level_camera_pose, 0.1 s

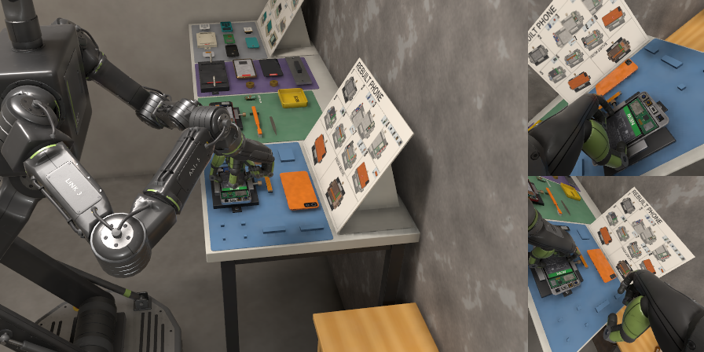R -34 724 1040, 0 100 0, 79 0 62, 25, tips 17 19 107, 17 74 108, 6 43 74, -10 41 66, -22 40 59. L -88 839 1213, 1 100 0, -99 1 -13, 35, tips 15 -14 112, 15 -82 114, 7 -45 63, -10 -43 56, -22 -42 50. Base. Camera 868, 0 56 83, 100 1 0
R491681510500600500579500562025t500500500i500500500m500500500r500500500l500500500 L478710553501600500401501487035t500500500i500500500m500500500r500500500l500500500 B500500500

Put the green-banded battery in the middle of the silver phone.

R492681510500600500579500562025l500500499 L478710553501600500401501487039t500503501i500498501
